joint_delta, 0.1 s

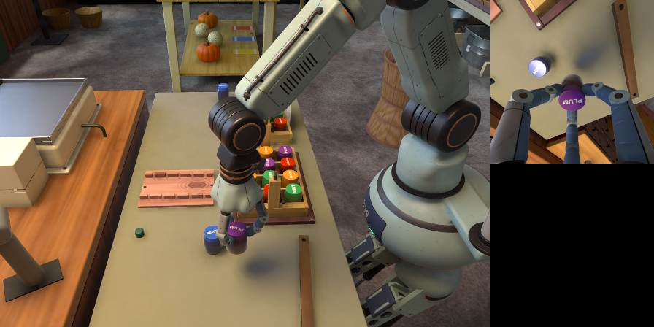R joints -23 20 104 -4 48 -92, 427 188 131, 0 1 -100, -47 88 0, 34, tips 0 -25 146, 22 13 146, -22 13 146. Torso joints 268. Base. Camera 436 700 715, -4 -78 -63, -100 4 1

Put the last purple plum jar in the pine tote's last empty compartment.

R529468529505501558485t500518492i478487488m523486487 B500500500
